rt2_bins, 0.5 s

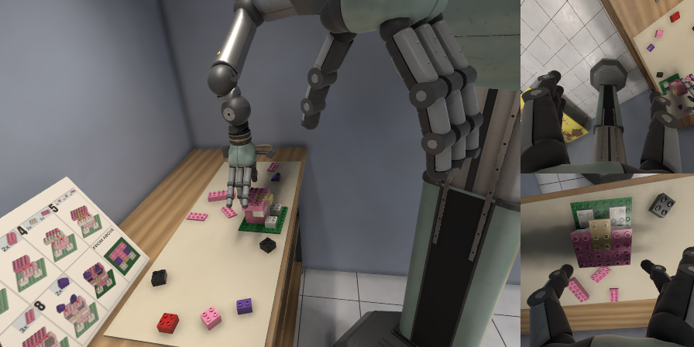R 288 -436 122, -1 0 -100, 79 61 0, 103, tips 0 -62 145, 23 102 129, 0 59 146, -23 99 133. L 440 50 453, 0 0 -100, 0 -100 0, 126, tips 0 76 145, 23 -74 147, 0 -74 147, -23 -74 147. Base. Camera 673 204 555, -50 -73 -46, -79 60 -11

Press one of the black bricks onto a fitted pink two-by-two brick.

0 194 135 144 126 128 152 115 128 137 128 128 128 128 128 114 128 128 128 128 128 128 128 128 128 128 0 128 128 128 128 128 128 128 128 128 128 128 128 128 128 128
